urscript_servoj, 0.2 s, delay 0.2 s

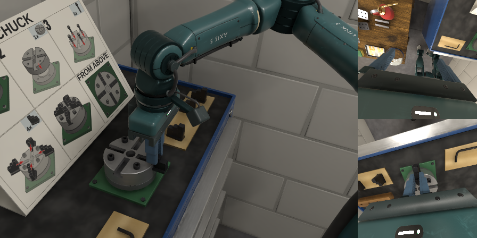R joints 103 40 -101 105 -81 85 62, 446 -156 83, 0 0 -100, -1 100 0, 12. L joints -32 138 50 92 130 -95 37, 435 259 285, 0 0 -100, 0 -100 0, 110. Torso joints 443. Base. Camera 245 276 552, 27 -73 -63, -92 -38 6
servoj([1.8041, 0.7033, -1.7601, 1.8291, -1.4057, 1.4904, 1.0888]) # right
rq_move(228) # right
servoj([-0.5528, 2.4077, 0.8803, 1.6082, 2.2617, -1.6517, 0.6427]) # left
rq_move(0) # left
set_torso([0.443])
set_base([0.000, 0.000, 0.0000])

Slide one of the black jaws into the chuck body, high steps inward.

servoj([1.7910, 0.6679, -1.7555, 1.7367, -1.4061, 1.4959, 1.0340]) # right
rq_move(255) # right
